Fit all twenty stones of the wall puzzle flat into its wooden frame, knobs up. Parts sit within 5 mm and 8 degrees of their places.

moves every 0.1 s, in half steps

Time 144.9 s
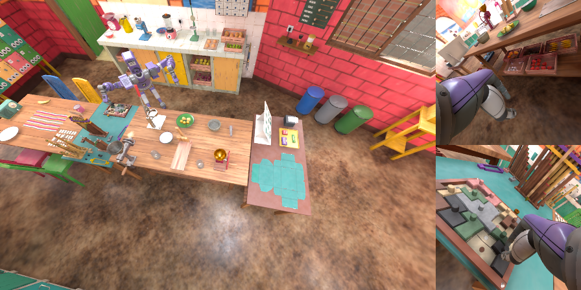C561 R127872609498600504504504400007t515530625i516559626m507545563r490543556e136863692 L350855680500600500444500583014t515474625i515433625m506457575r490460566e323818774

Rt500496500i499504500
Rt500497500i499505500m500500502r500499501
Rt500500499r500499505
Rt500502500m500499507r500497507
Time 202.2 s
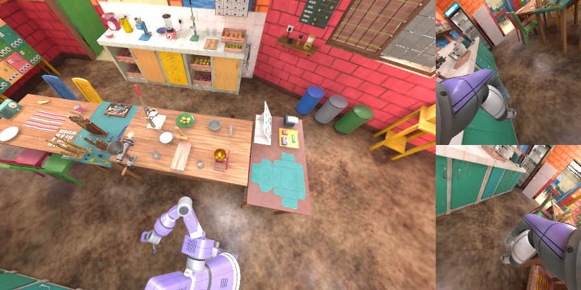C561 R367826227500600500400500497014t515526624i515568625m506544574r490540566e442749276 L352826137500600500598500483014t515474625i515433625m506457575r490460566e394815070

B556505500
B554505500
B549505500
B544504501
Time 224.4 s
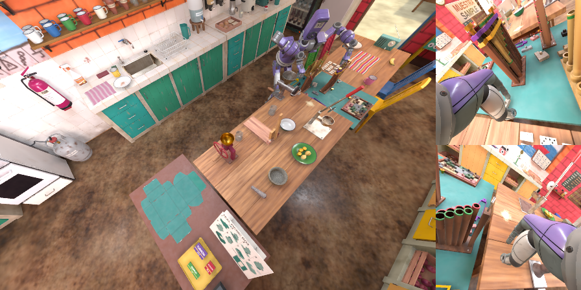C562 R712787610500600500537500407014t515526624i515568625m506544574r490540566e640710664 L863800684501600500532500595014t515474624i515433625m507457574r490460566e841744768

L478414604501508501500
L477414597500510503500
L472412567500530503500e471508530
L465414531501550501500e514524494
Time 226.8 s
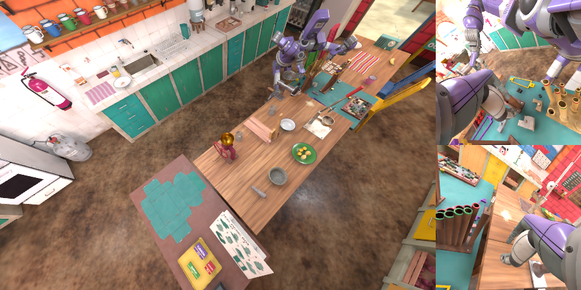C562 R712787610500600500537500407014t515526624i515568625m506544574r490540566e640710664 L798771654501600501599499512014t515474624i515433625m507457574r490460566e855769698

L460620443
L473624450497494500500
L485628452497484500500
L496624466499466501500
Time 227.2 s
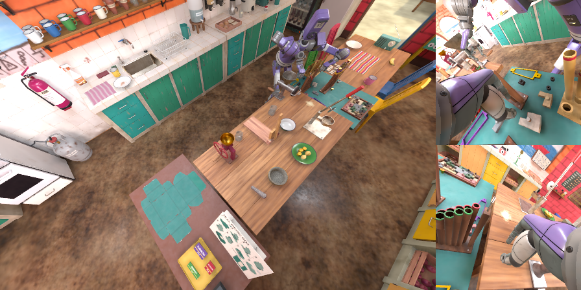C562 R712787610500600500537500407014t515526624i515568625m506544574r490540566e640710665 L793794644501600501598499517014t515474624i515433625m507457574r490460566e853780698

L504620482499452501500
L505616491497454500500
L504612496497466500500
L503592497497480500500
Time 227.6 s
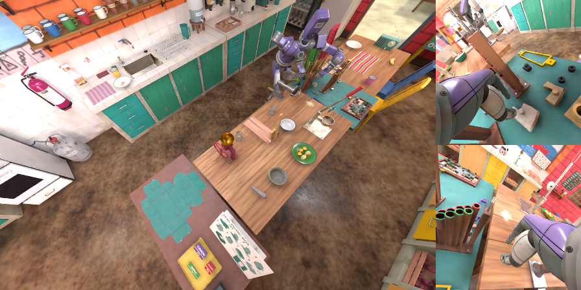C562 R712787611500600500537500407014t515526624i515568625m506544574r490540566e640710665 L793818641500600501589500545014t515474624i515433625m507457574r490460566e854785710

L503568500
L503538500
hold
hold
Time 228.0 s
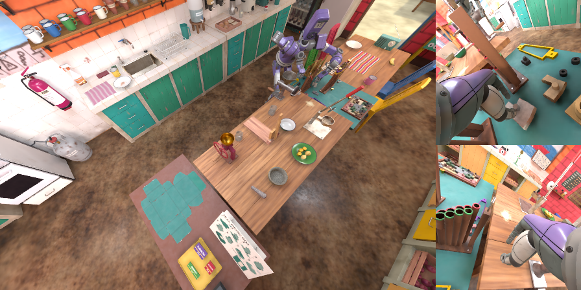C562 R712787611500600500537500407014t515526624i515568625m506544574r490540566e640710665 L793828641500600500587500549014t515474624i515433625m507457574r490460566e854787713

hold
hold
L500510500
L500520500
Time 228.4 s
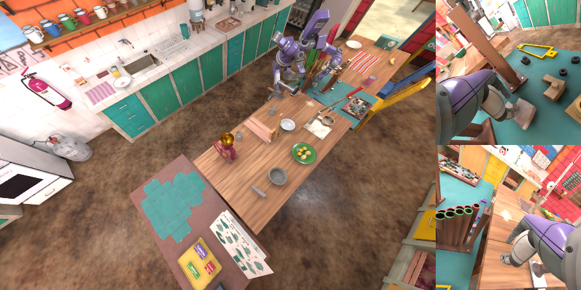C562 R712787611500600500537500407014t515526624i515568625m506544574r490540566e640710665 L793829641500600500587500549014t515474624i515433625m507457574r490460566e854787713

L500528500
L500528500
L499524501
L500516500
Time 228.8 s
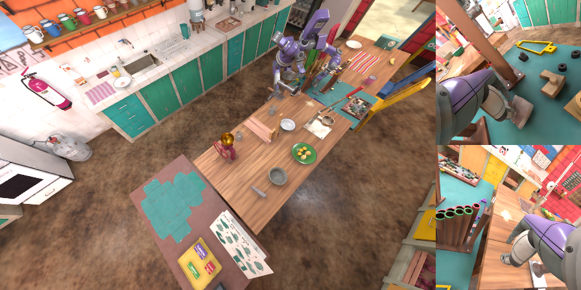C562 R712787611500600500537500407014t515526624i515568625m506544574r490540566e640710665 L793834641500600500587500549014t515474624i515433625m507457574r490460566e853789713

L500508500
hold
hold
Lt500497500i500503500
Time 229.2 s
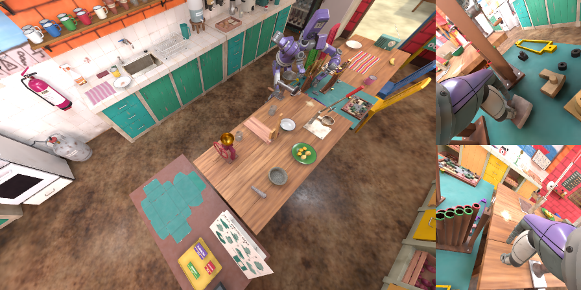C562 R712787611500600500537500407014t515526624i515568625m506544574r490540566e640710665 L793835641500600500587500549014t515474624i515433625m507457574r490460566e853789714

Lt500494500i500505500
hold
Lt500495500i500505500
Lt500495500i500505500
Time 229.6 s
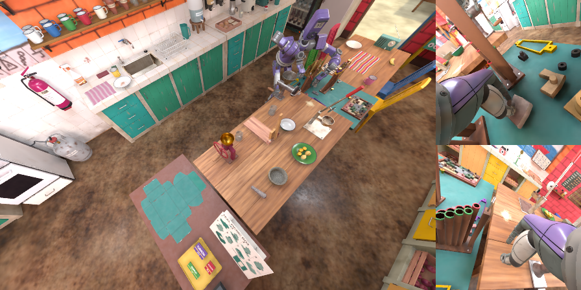C562 R712787611500600500537500407014t515526624i515568625m506544574r490540566e640710665 L793835641500600500587500549005t515468625i515438626m507457574r490460566e853789714

Lt500495500i500505500
Lt500499500i501506500
Lt501496498i501505498
Lt501491497i502509497m500500498r500500497
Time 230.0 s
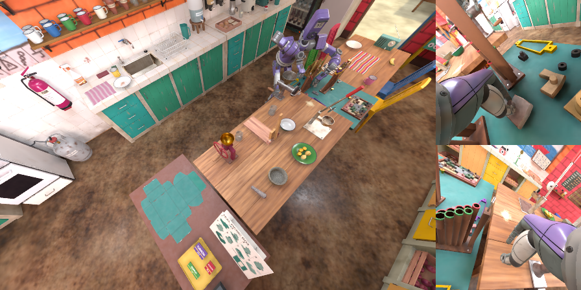C562 R712787611500600500537500407014t515526624i515568625m506544574r490540566e640710665 L793835641500600500587500549003t515467625i516441626m507457574r490460566e853789714

Lt502485495i502512495m500500497
hold
Li502512496m500500497r500500497
Lm500500497
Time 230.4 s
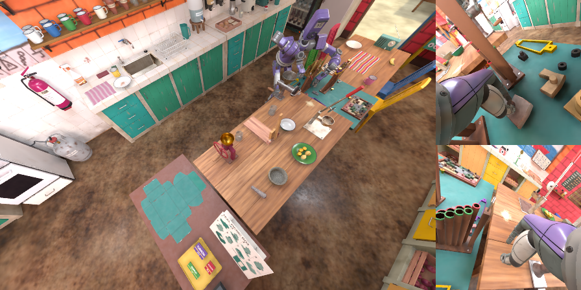C562 R712787611500600500537500407014t515526624i515568625m506544574r490540566e640710665 L793835641500600500587500549002t515466624i516442625m507456571r490460563e853789714

Lm500500497r500500497
hold
Lm500500497r500499497
hold
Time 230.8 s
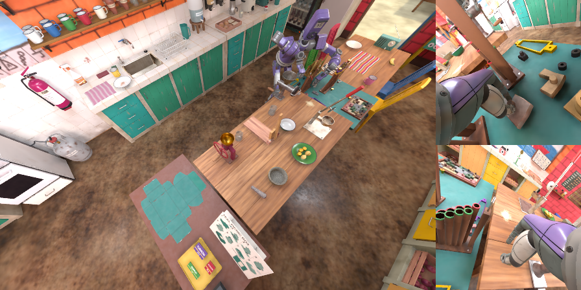C562 R712787611500600500537500407014t515526624i515568625m506544574r490540566e640710665 L793835641500600500587500549002t515466624i517441626m507456567r490459559e853789714

hold
Lm500500497r500499498
hold
hold
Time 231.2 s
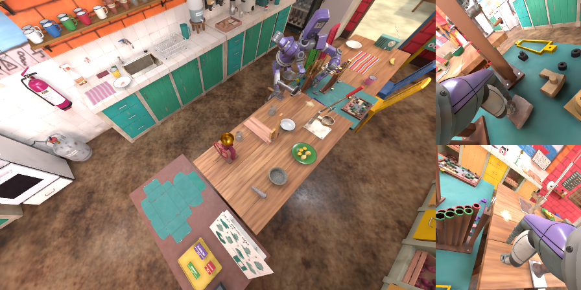C562 R712787611500600500537500407014t515526624i515568625m506544574r490540566e640710665 L793835641500600500587500549002t515466624i517441626m507456564r490458557e853789714

Lm500499499r500499499
hold
hold
hold
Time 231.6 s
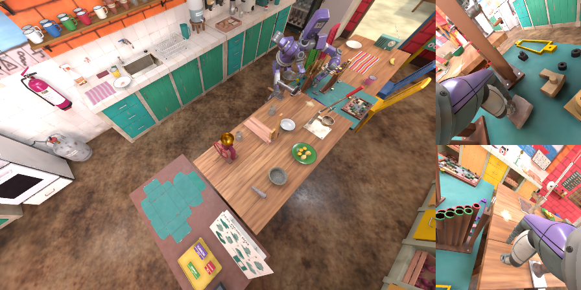C562 R712787611500600500537500407014t515526624i515568625m506544574r490540566e640710665 L793835641500600500587500549002t515466624i517441626m507455563r490457556e853789714

hold
hold
hold
hold
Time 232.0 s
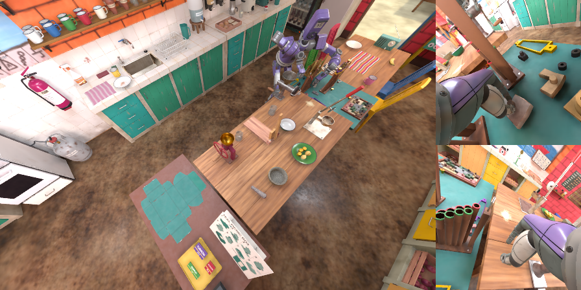C562 R712787611500600500537500407014t515526624i515568625m506544574r490540566e640710665 L793835641500600500587500549002t515466624i517441626m507455563r490457556e853789714

hold
hold
hold
hold
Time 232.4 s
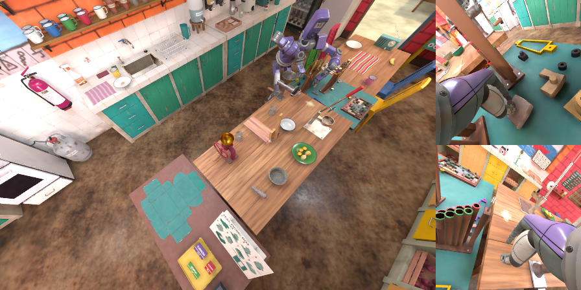C562 R712787611500600500537500407014t515526624i515568625m506544574r490540566e640710665 L793835641500600500587500549002t515466624i517441626m507455563r490457556e853789714

hold
hold
hold
hold
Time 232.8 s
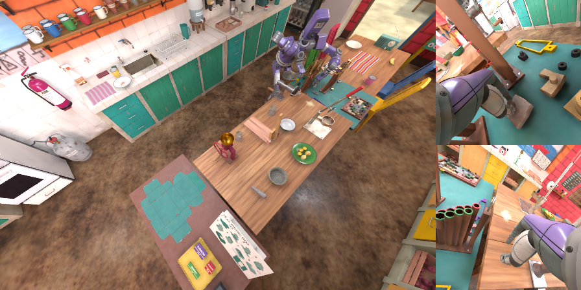C562 R712787611500600500537500407014t515526624i515568625m506544574r490540566e640710665 L793835641500600500587500549002t515466624i517441626m507455563r490457556e853789714

L500476500
L504450501501498499500
L527432512500490500500
L554430524500478500500t503487496
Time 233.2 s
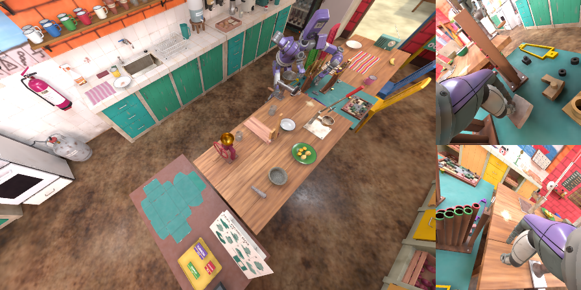C562 R712787610500600500537500407014t515526624i515568625m506544574r490540566e640710665 L797825643500600500585500553002t515466624i517441626m507455563r490457556e855784715

L580452538500470500500
L592480543501466501500
L602494547501462501500e492312575
L610496550500460500500e472344570
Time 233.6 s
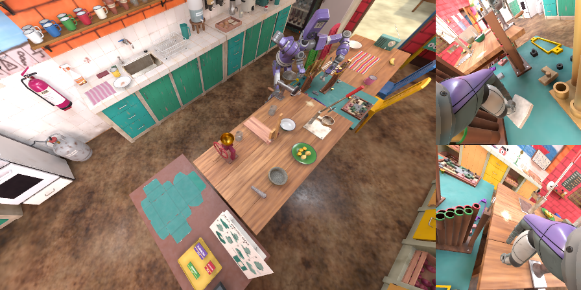C562 R712787610500600500537500407014t515526624i515568625m506544574r490540566e640710665 L817821652499600501568500573002t516466624i517441626m507455563r490457556e858750732

L619494552499458499500
L619494555500458497500
L616488544501468499500
L612484527501480499500
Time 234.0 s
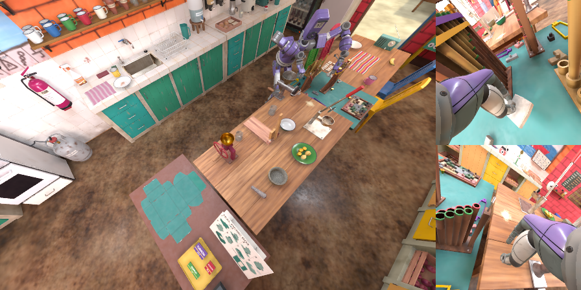C562 R712787611500600500537500407014t515526624i515568625m506544574r490540566e640710665 L841819663500600500547500588002t516466624i517441626m507455563r490457556e851734746

L607488486500490500500
L606496447500492500500
L599504420503494500500
L600506410501492499500
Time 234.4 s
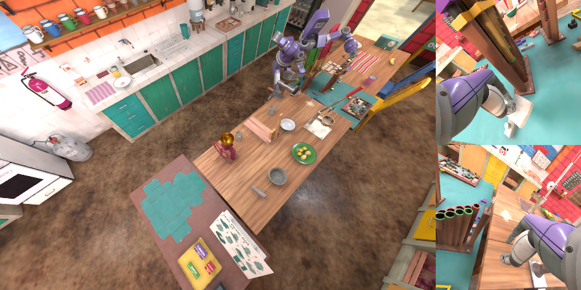C562 R712787611500600500537500407014t515526624i515568625m506544574r490540566e640710665 L861818654500600500543500590002t517466624i517441626m507455563r490457556e855745741

L597506407500492497500
L598510409499492499500
L580530425500492500500
L557554446501492499500
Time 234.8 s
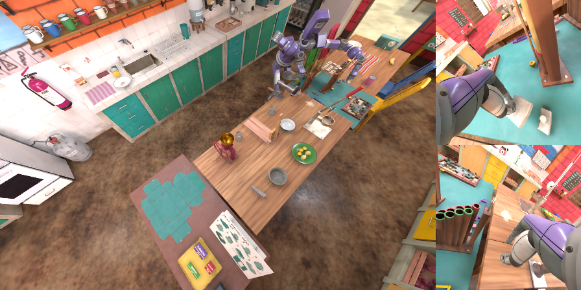C562 R713787610500600500537500407014t515526624i515568625m506544574r490540566e640710665 L882824636499600500537500593002t517466624i517441626m507455563r490457556e859767722

L529560470
L510554487
L500534497
L500514500
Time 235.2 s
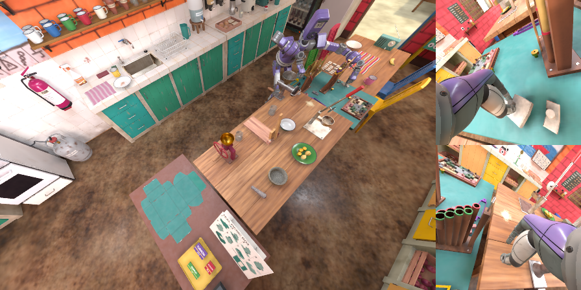C562 R713787610500600500537500407014t515526624i515568625m506544574r490540566e640710665 L885833633500600500536500593002t517466624i517441626m507455563r490457556e857775715

hold
hold
hold
hold
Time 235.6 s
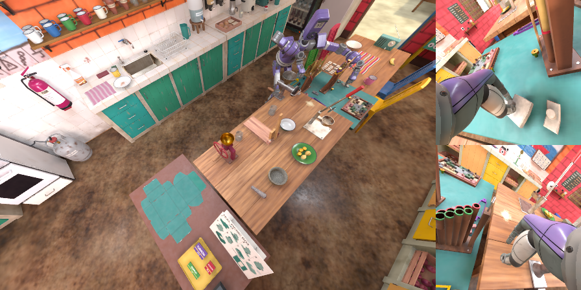C562 R712787610500600500537500407014t515526624i515568625m506544574r490540566e640710665 L885833633500600500536500593002t517466624i517441626m507455563r490457556e857775715

hold
L499504499
L500508500
L500510500
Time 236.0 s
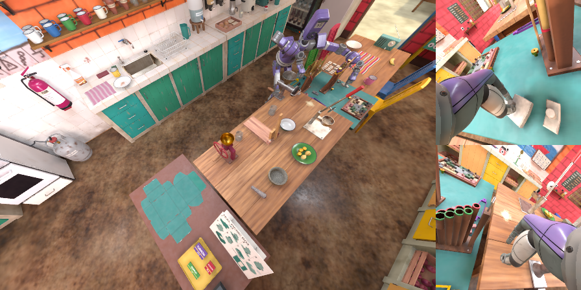C562 R712787610500600500537500407014t515526624i515568625m506544574r490540566e640710665 L885835633500600500536500593002t517466624i517441626m507455563r490457556e857776715

L500506500t500487496i501513495
hold
hold
L499502501t501492497i502508497
Lt500498500i500502500
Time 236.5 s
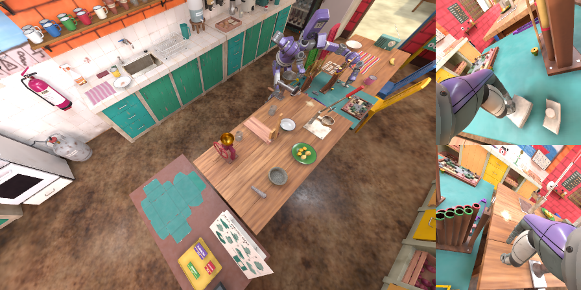C562 R712787611500600500537500407014t515526624i515568625m506544574r490540566e640710665 L885835633500600500536500593002t516466624i516441625m507455563r490457556e857776715

L500502500t500501500i500499500
Lt501501500i500499500
Lt501502500i500498500
Lt501502500i500497500
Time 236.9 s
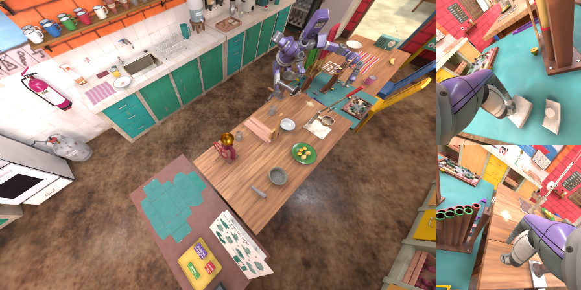C562 R712787611500600500537500407014t515526624i515568625m506544574r490540566e640710665 L885835633500600500536500593006t516468625i516439626m507455563r490457556e857776715

Lt500503500
Lt500502500i500498500m500500501r500500501
Lt499501500m500500502r500502505
Li499499500m500501507r500501505
Lm500501505r500501505
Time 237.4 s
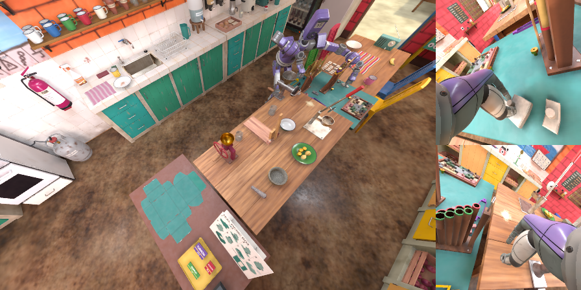C562 R712787611500600500537500407014t515526624i515568625m506544574r490540566e640710665 L885835633500600500536500593009t516470625i516437626m507455564r490458559e857776715

Lm500502505r500501505
Lm499501504
Lr500501504
hold
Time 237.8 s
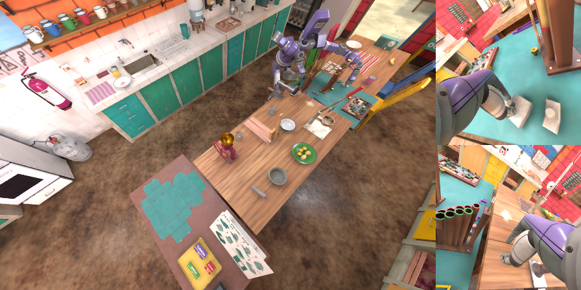C562 R712787611500600500537500407014t515526624i515568625m506544574r490540566e640710665 L885835633500600500536500593008t516470625i515436626m507458571r490459564e857776715

R499500504501498501500 L500492500m500499502
R493500516509492503500 L499468501
R487498531516486507500 L496440507499498501500t499503500i500497500m500499502
R480498550524478512500 L485410524499494501500
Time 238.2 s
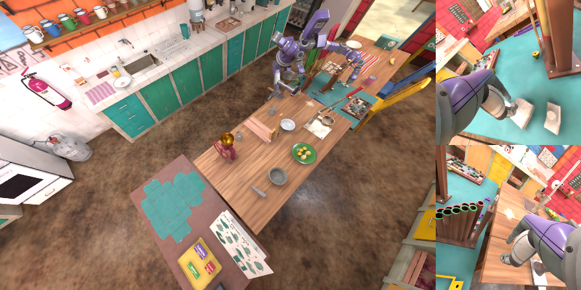C562 R711787614498600505542506410014t515526624i515568625m506544574r490540566e638711666 L885829633500600500535500594009t515471625i515436626m506457573r490460566e858773717

R476496566530470518500 L474390544500492500500
R474496577536464520500 L465384560500490500500
R474498577534464522500 L459388566500488500500
R476498568529468522500 L458390567501486501500e474388583
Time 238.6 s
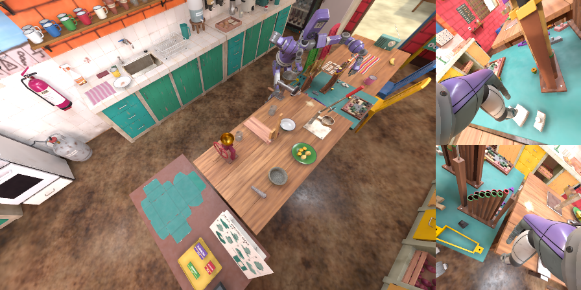C562 R705786628482596523557529423014t515526624i515568625m506544574r490540566e635713668 L879808643501600500529500596013t515473625i515433626m506456574r490460566e857751734

R480498558525474521500 L458388567500484503500e462406583
R485498544519480518500 L458386570500486503500e455416579
R491500530512486511500 L458388570501486501500
R496502513506494506500 L458388567501486501500
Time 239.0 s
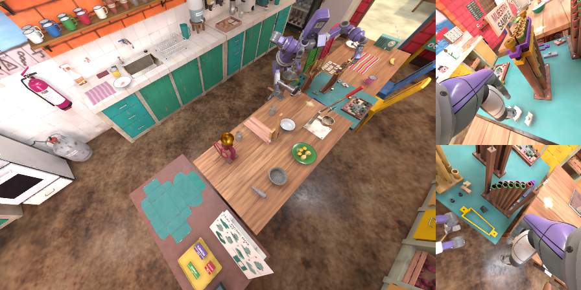C562 R701785640464587532565549441014t515526624i515568625m506544574r490540566e636712668 L868782659501600500517500598013t515473625i515433626m506456574r490460566e848732751

L458392567500486503500
R500500500 L462396563500488503500
L467410555501490501500e457480545
L474430542500492500500e474496533
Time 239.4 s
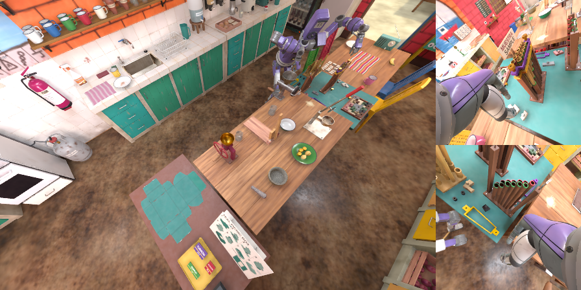C562 R700786640463587533564550442014t515526624i515568625m506544574r490540566e637712667 L860761672500600500508500600013t515473625i515433626m506456574r490460566e837724763

L484454529499494501500e485502522
L493478513
hold
hold
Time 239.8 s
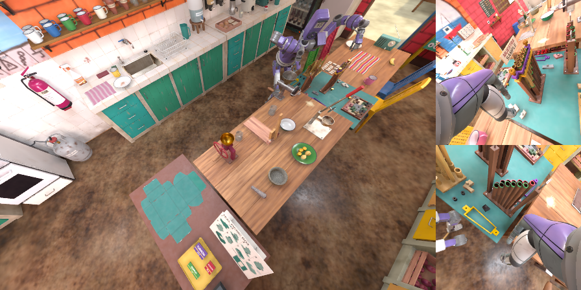C562 R700786640463587533564550442014t515526624i515568625m506544574r490540566e636712667 L857754676500600500506500600013t515473625i515433626m506456574r490460566e834724766

hold
B499497501
B497492505
B495485509
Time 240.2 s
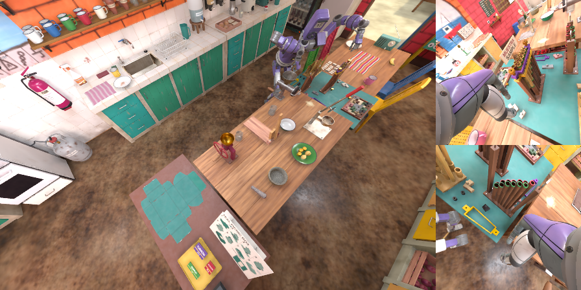C562 R700786640463587533564550442014t515526624i515568625m506544574r490540566e635711667 L857755676500600500505500600013t515473625i515433626m506456574r490460566e833725766

B493478512
B491472515
B490469518
B490467520
